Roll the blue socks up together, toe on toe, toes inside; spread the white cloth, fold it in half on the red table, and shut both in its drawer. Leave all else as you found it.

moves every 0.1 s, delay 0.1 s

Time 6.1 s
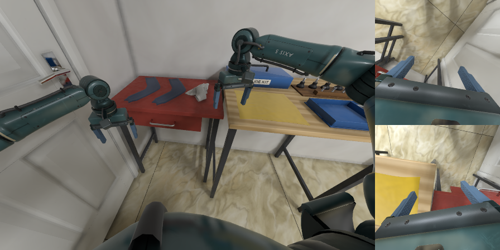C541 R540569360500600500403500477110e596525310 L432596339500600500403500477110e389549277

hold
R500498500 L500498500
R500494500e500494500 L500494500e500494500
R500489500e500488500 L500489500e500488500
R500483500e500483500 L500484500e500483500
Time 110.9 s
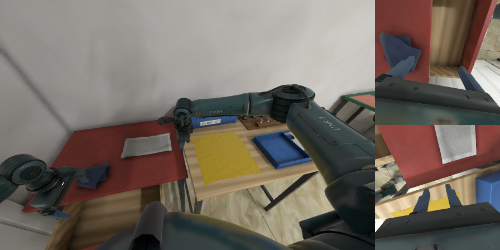C541 R490615351490598517481482597040e567545323 L397628297503600503508503400110e373576221

L484492545497502503500
L490497544
L495500541
L498502529
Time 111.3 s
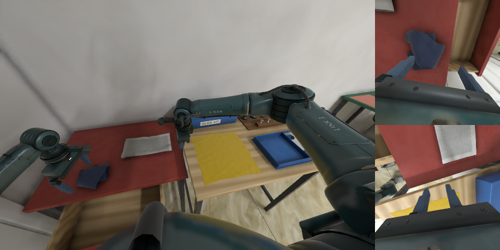C541 R490616351490598517481482597040e567545323 L391625316500600499505499400110e378580241

L499501516
R500500500 L499501506
hold
hold
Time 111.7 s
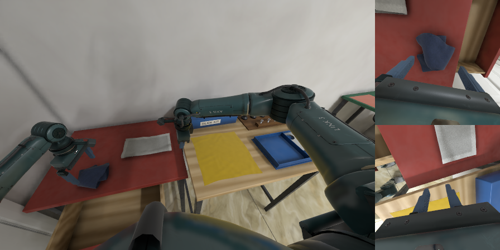C541 R490616351490598517481482597040e567545323 L391626322499600499505499400110e382581249

hold
L500510500
L499521501
L499526501
L499525500
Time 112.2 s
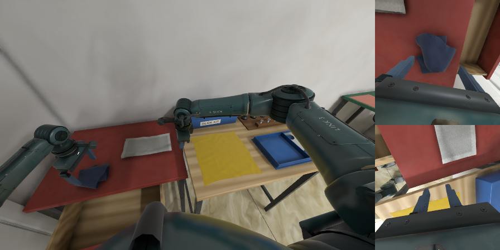C541 R490616351490598517481482597040e567545323 L391630323499600499505499400110e383582249

L500525500501500499500
L500524500501500499460
L500516500500499500460
L500507500500500500460
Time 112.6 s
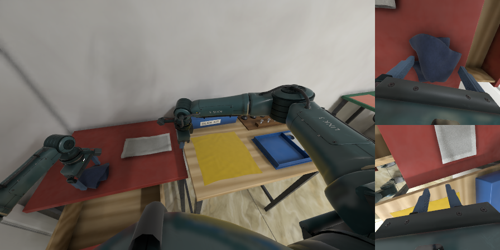C541 R490616351490598517481482597040e567545323 L391642323500600500505500400104e385586248

L500501500500500500460
L499500500500500500490
L500500500500500500490
L500500500500500500490
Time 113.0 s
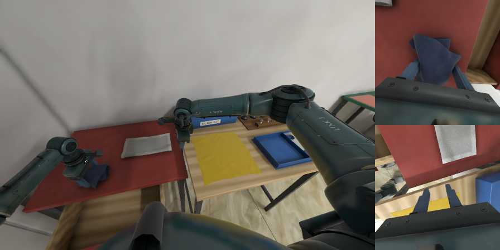C541 R490616351490598517481482597040e567545323 L390642323500600500505500400075e385586248

L500500500500500500490
L500500500500500500490
L500500500500500500490
L500500500500500500490
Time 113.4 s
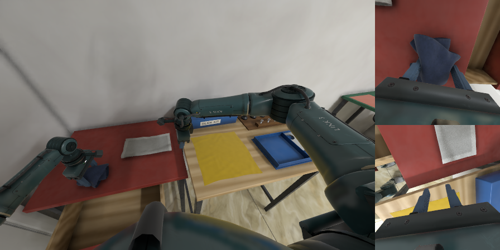C541 R490616351490598517481482597040e567545323 L390642323500600500505500400066e385586248

L500500500500500500490
L500497499500501500490
L502479491500508500490
L504463481500516500490e481484483
